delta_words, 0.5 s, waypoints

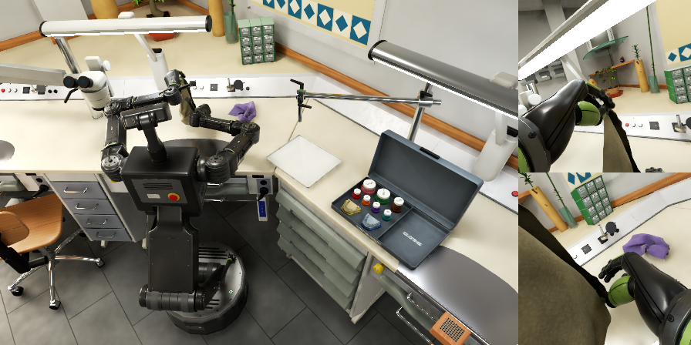R -412 1111 1598, -55 50 67, 78 0 63, 21, tips 15 29 124, 24 65 125, 6 65 125, -10 40 66, -22 39 59. L -447 895 1560, 10 61 78, 38 70 -60, 0, tips 19 -55 119, 31 -56 126, 5 -43 120, -10 -43 56, -22 -42 51. Base. Camera 1235, -4 71 70, 100 6 0

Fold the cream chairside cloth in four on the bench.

R right 4 away 16 open 1t500499499i500500500m500499500r500501500l500500500 L right 0 cw 1t501480487i489518491m500507495r500500500l501501500 B500500500
